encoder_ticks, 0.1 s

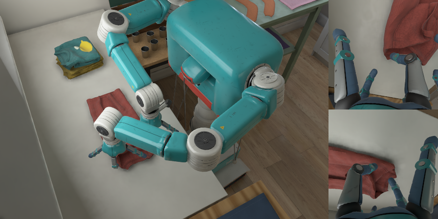R joints 109 13 -90 86 105 -73 35, 379 80 860, 0 0 -100, 57 82 0, 38, tips 0 -26 123, 96 0 109, 0 26 123, -96 0 108. L joints 90 34 -75 76 -88 87 -64, 534 100 864, 0 0 -100, -56 -83 0, 45, tips 0 29 123, 92 0 112, 0 -29 123, -96 0 109. Torso joints 351. Base. Camera 687 615 1799, -35 -51 -79, -83 56 1
3284,2201,1020,3022,3243,1222,2450,38,0,-26,123,96,0,109,0,26,123,-96,0,108,3070,2434,1190,2912,1044,3040,1315,45,0,29,123,92,0,112,0,-29,123,-96,0,109,351,0,0,2048

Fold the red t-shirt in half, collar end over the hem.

3276,2164,1023,2966,3241,1214,2408,39,0,-26,124,97,0,108,0,26,123,-96,0,108,3069,2420,1187,2906,1041,3036,1339,45,0,29,123,95,0,109,0,-29,123,-96,0,108,351,0,0,2048
